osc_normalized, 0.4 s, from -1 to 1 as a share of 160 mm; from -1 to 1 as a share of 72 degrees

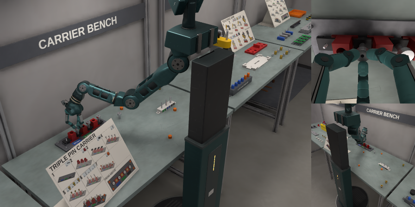R 521 346 85, -1 0 -100, -42 -91 0, 14, tips 0 -15 152, 13 8 153, -13 7 152. Base. Camera -882 1165 1174, 59 -62 -52, -73 -69 -1

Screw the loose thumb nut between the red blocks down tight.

[0.002, 0.000, 0.054, 0.004, -0.001, 0.187, 0.81, 0.000, -0.003, 0.007, 0.000, 0.000, 0.000, 0.000, 0.000, 0.000, 0.000, 0.000, 0.000]
